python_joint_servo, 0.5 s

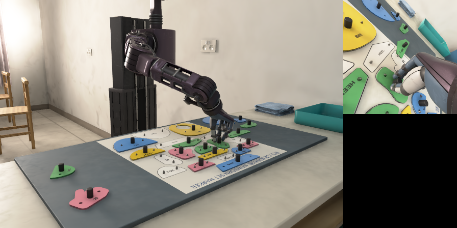R joints 77 50 -98 58 130 -62 -83, 544 -277 32, -1 -1 -100, 25 97 -1, 13, tips 12 22 105, 19 44 106, 5 52 105, -9 35 50, -18 34 46. Torso joints 637. Base. Camera 961 -1118 333, -58 79 -23, 81 59 0
arm.servo_j([1.351, 0.871, -1.702, 1.021, 2.275, -1.075, -1.443])
arm.gripper.move(0.013)
arm.move_thumb(0.012, 0.022, 0.105)
arm.move_index(0.019, 0.044, 0.106)
arm.move_middle(0.005, 0.052, 0.105)
arm.move_ring(-0.009, 0.035, 0.050)
arm.move_little(-0.018, 0.034, 0.046)
torso.move(0.637)
base.move(0.000, 0.000, 0.000)

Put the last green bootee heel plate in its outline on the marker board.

arm.servo_j([1.459, 0.920, -1.733, 1.232, 2.193, -0.989, -1.174])
arm.gripper.move(0.022)
arm.move_thumb(0.012, 0.022, 0.104)
arm.move_index(0.020, 0.057, 0.105)
arm.move_middle(0.005, 0.057, 0.105)
arm.move_ring(-0.009, 0.035, 0.054)
arm.move_little(-0.019, 0.034, 0.048)
